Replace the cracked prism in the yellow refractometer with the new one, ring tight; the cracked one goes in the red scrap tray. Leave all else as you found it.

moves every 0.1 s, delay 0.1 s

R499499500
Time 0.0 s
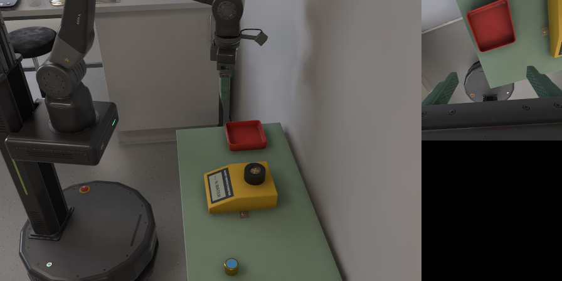C539 R510660500500600500489500401110e428568528

R499499498499502500500
R500499495498506499500
R501498491496514498500
R502497487493522498500
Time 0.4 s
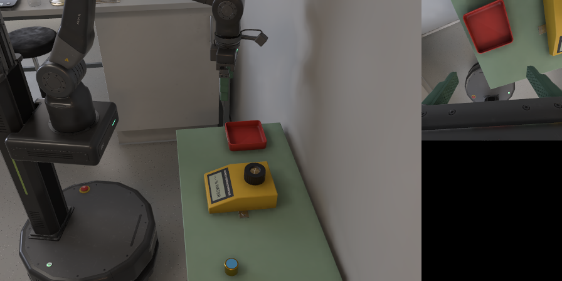C539 R510660499501600498483498402110e428568528

R503497483490528496500
R505497480489531495500
R505497477489533493500
R505497475490533491500
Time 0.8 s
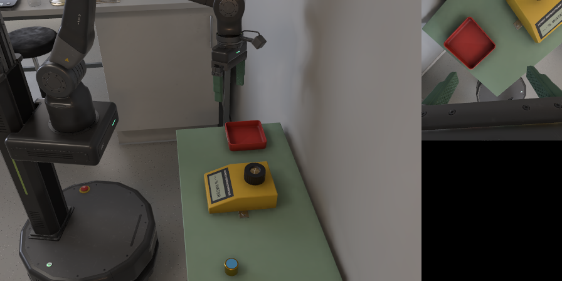C539 R512659491502599483444488418110e428569528

R505496476490532490500
R504496478490532489500
R504497481490531488500
R503497484491528487500
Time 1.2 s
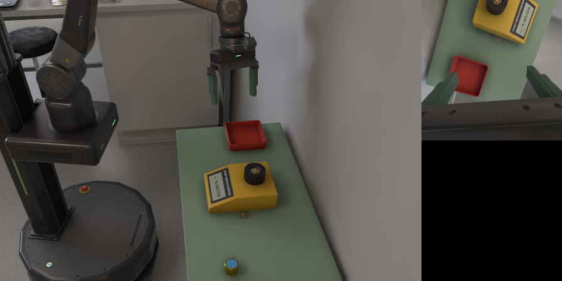C539 R514658481505594467411489456110e430569527

R502497488493522489500
R501497492495515492500
R500498496497508496500
hold
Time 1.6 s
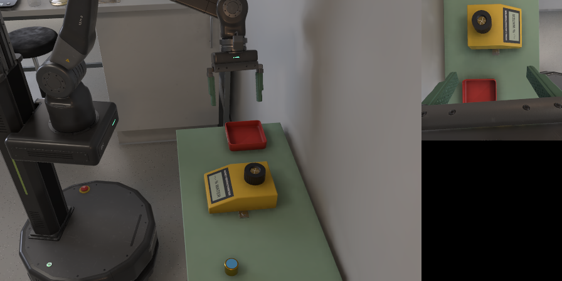C539 R516657476507590457401500484110e431570527

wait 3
R498499500
hold
hold
R499499500
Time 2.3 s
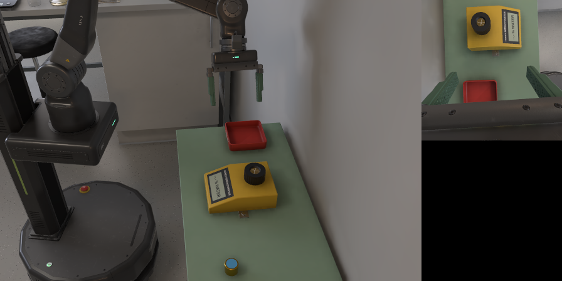C539 R515657476507590456401500485110e430570527

hold
R499499500500500500465
R500500498501502499500
R502501493502505498500
R504503487505511495500
R506506482507518493500
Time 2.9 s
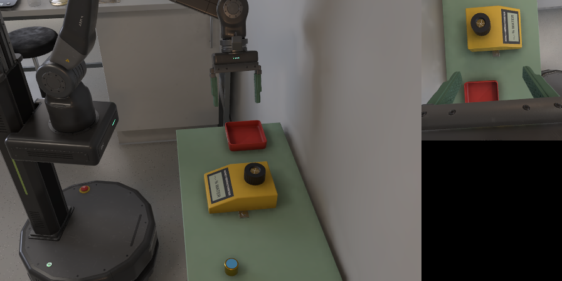C539 R516657475506590457401501488087e431570527

R508508476509524492500
R510510472511528491500
R511511471511531491500
R511511471511532492500
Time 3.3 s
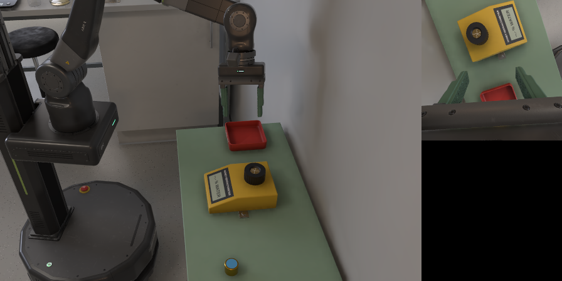C539 R520660465504595468403512522075e438574520

R511512472511533493500
R511514472511533494500
R510517473511533495500
R509519475510532497500
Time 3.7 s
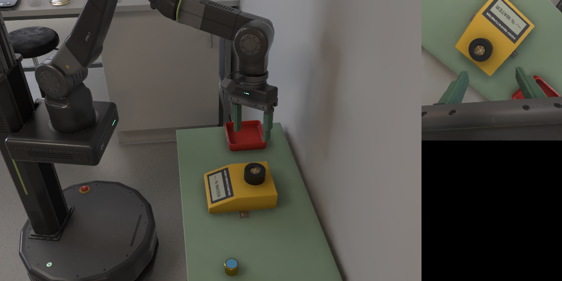C539 R525666452502598482427514567075e448583509

R507519480509530498500
R506519486508528499500
R503516492506522500500
R501512497504514500500
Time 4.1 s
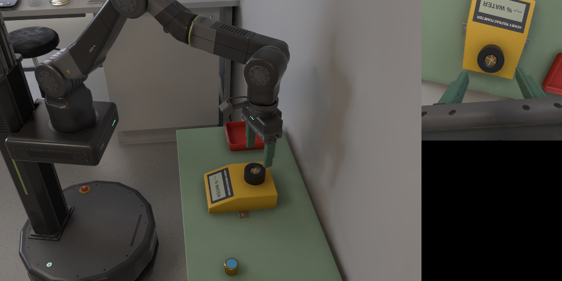C539 R528675443501600496464504593075e455594499

R499506501502507500500
hold
R499499501
hold
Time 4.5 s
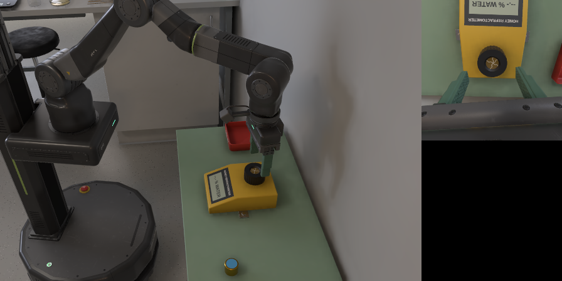C539 R529678442500600500477500597075e457596497

R500499501500500500493
R496503501
R492509500
R491516500
R495522501
R498521501
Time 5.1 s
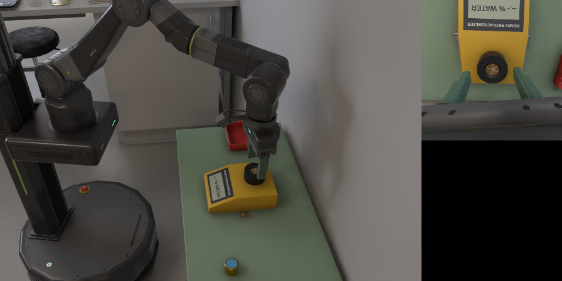C539 R527682442500600500477500597068e457596496

R499515501
R499508501
R499503501
hold
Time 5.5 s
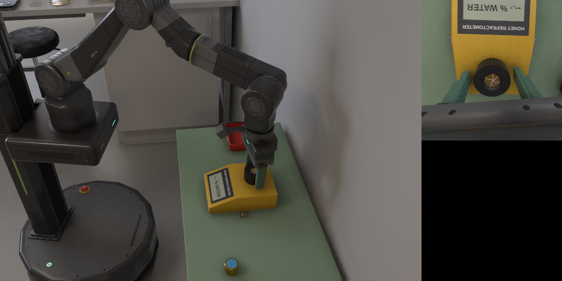C539 R526689442500600500477500597068e458598496

hold
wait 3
R500499502
hold
hold
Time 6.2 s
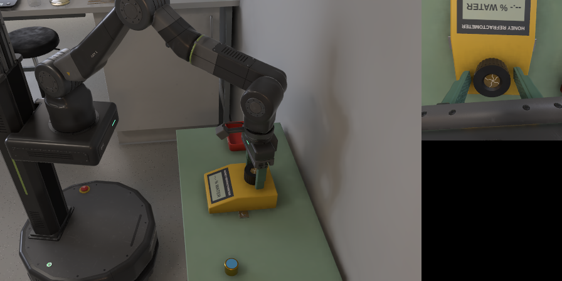C539 R526690442500600500477500597068e458598496

hold
R499499501500500500474
hold
hold
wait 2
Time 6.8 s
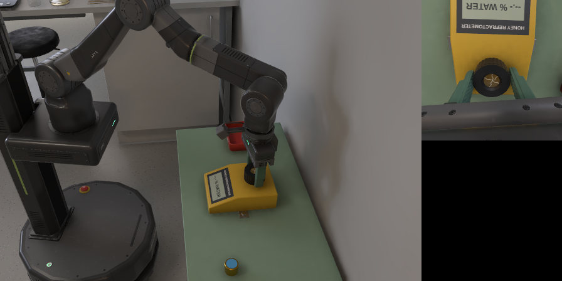C539 R526690442500600500477500597053e458598496

hold
R499499501500497499500
R499499501500485499500
R499499501500471500500
R499498501500456500500
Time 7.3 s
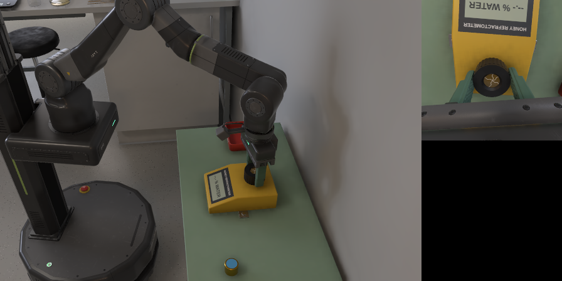C539 R526690442500600500469500595052e458598496

R499498501500446500500
R499498501500441500500
R499498501500440500500
R499499500500440500500
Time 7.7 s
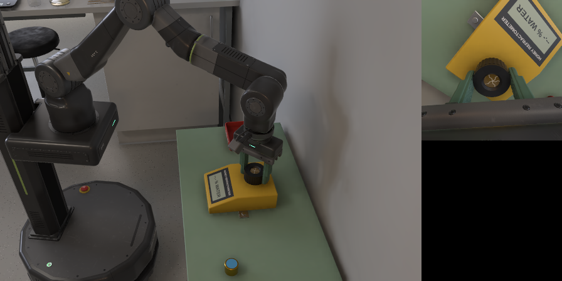C539 R526690442500600500413500549052e458598496

R499499500500440500500
R499499500500441500500
R499499501500441500500
R499499501501440500500
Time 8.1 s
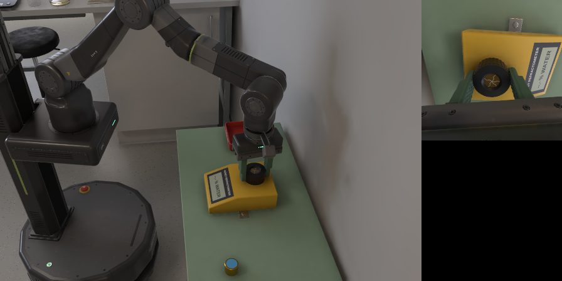C539 R526690442500600500407500464052e458598496

R499499501501440500500
R499499501500440500500
R499499501500440500500
R499499501500440500500
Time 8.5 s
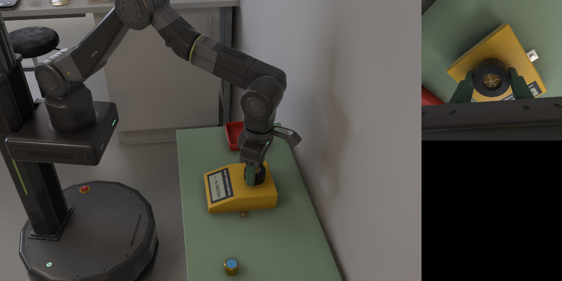C539 R526689442500600500468500405052e458598496

R499499501500440500500
R499499501501441500500
R499499501501441500500
R499499501501440500500
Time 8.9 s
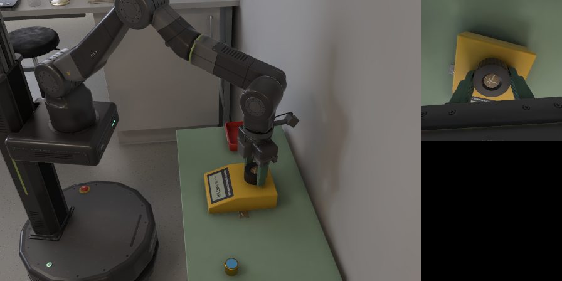C539 R526689442500600499552500415052e458598496

R499499501501440500500
R499499501501440500500
R499499501500443500500
R499499501500452500500
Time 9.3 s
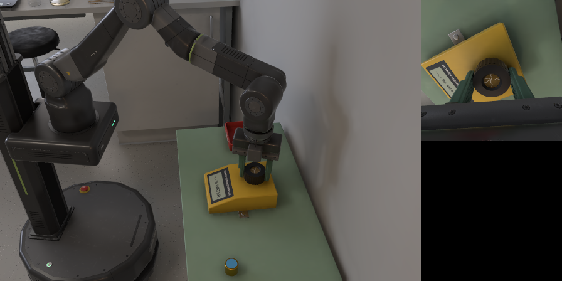C539 R526689442500600500599500486052e458598496

R499499501500465500500
R499499501500481500500
hold
hold
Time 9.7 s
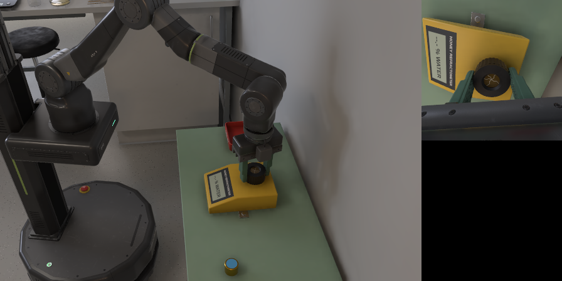C539 R526689442500600500592500538052e458598496

R499499501500500500512
hold
hold
hold
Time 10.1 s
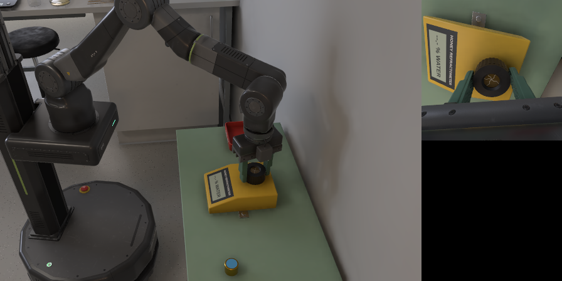C539 R526689442500600500592500539064e458598496

hold
R499499501500509500500
R499499501500522500500
R499499501500537500500
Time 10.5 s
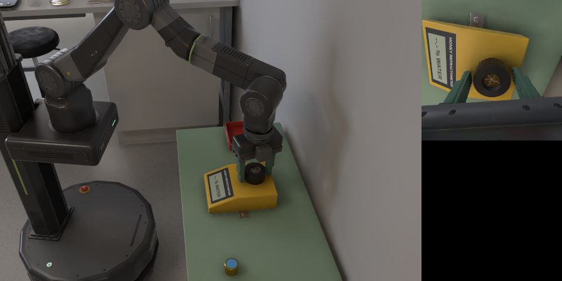C539 R526689442500600500595500530064e458598496

R499499501500550500500
R499499501500557500500
R499499501500559500500
R499499501500560500500
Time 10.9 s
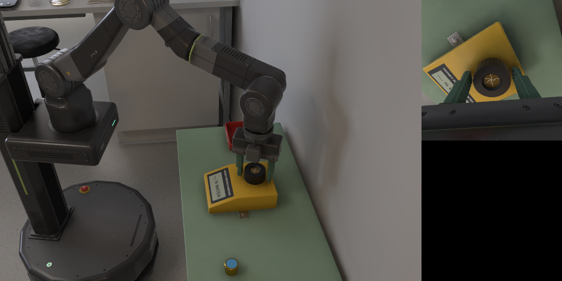C539 R526689442500600500591500458064e458598496

R499499501500560500500
R499499501500560501500
R499499501500560501500
R500499501500559500500
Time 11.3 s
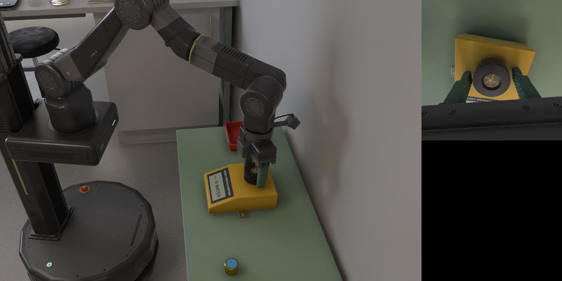C539 R526689442500600500525500403064e458598496

R500498501500559500500
R499498501500560500500
R499499501500560500500
R499499501499560500500
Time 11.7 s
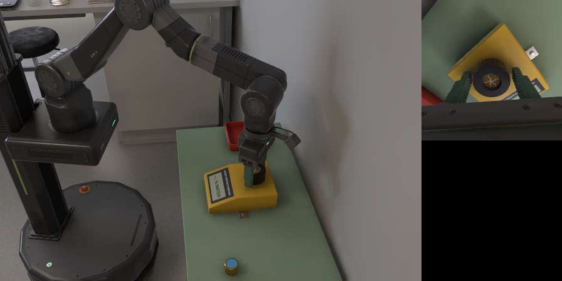C539 R526689442500600500442500419064e458598496

R499499501499560500500
R499499501500560500500
R499499501500560500500
R499499501500560500500
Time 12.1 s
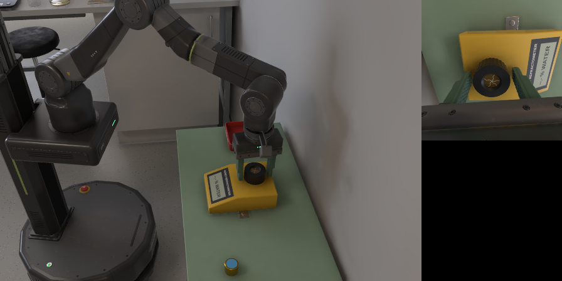C539 R526689442500600500400500493064e458598496

R499499501500559500500
R499499501500560500500
R499499501500560500500
R500499501499553500500
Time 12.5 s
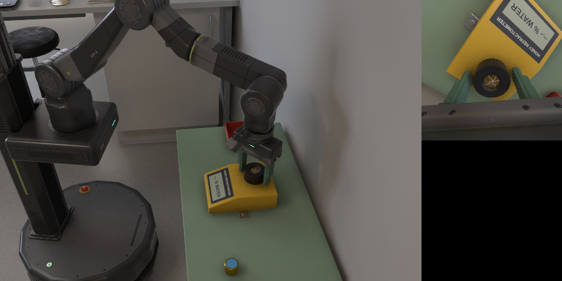C539 R526689442500600500431499573064e458598496

R499499501499542500500
R499499501500527500500
hold
hold
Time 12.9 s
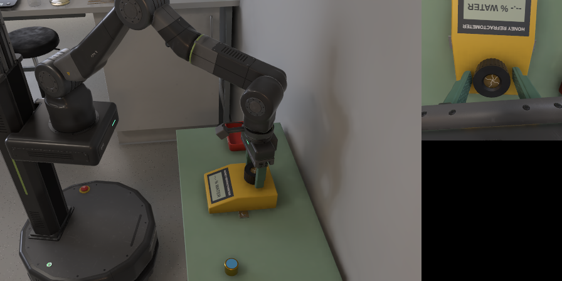C539 R526689442500600500478500597064e458598496

R500499501499500499478
hold
R499499502500500500500
hold
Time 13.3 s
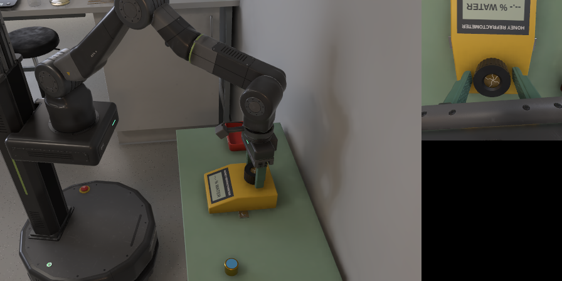C539 R526689442500600500478500598064e458598496

hold
R499499501
hold
R499499501500491500500
R499499501500478500500
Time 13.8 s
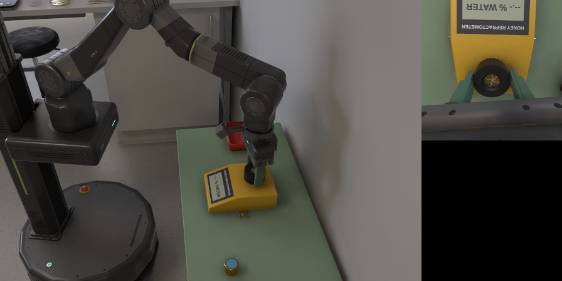C539 R526689442500600500477500597053e458598496

R499499501500463500500
R499499501500450500500
R499499501500443500500
R499499501500441500500
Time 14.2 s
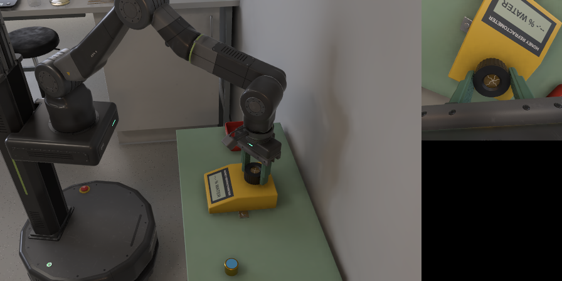C539 R526689442500600500426500567053e458598496

R499499501500440500500
R499499501500440500500
R499499501500440500500
R499499501500440500500
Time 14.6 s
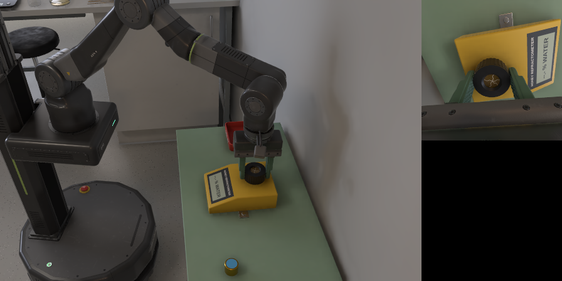C539 R526689442500600500401500486053e458598496

R499499501500440500500
R499499501500440500500
R499499501500440500500
R499499501500441500500
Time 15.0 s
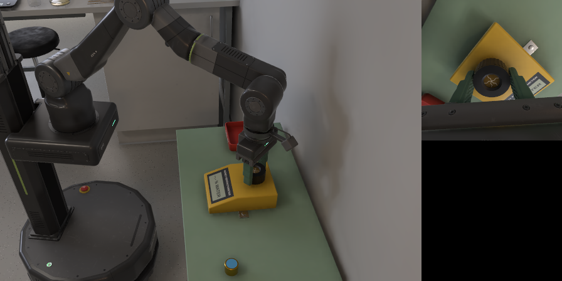C539 R526689442500600500448500415053e458598496

R499499501500441500500
R499499501500440500500
R499499501500440500500
R499499501500440500500
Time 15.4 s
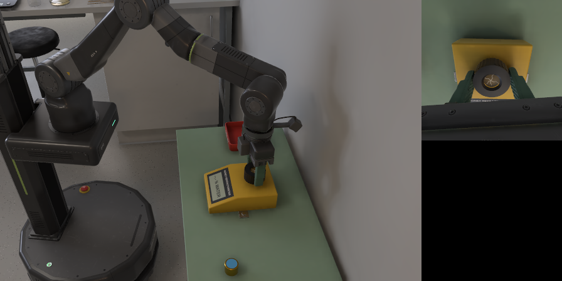C539 R526689442500600500532500405053e458598496

R499499501500440500500
R499499501500440500500
R499499501500440500500
R499499501500440500500
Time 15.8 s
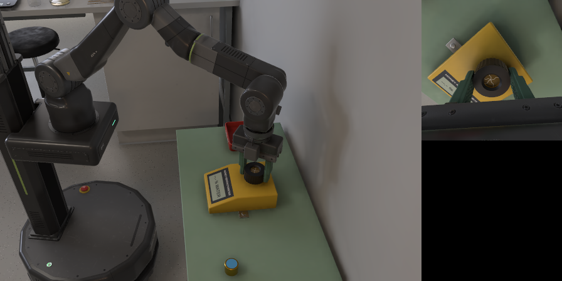C539 R526689442500600500594500465053e458598496

R499499501500447500500
R499499501500458500500
R499499501500473500500
R499500501500488500500
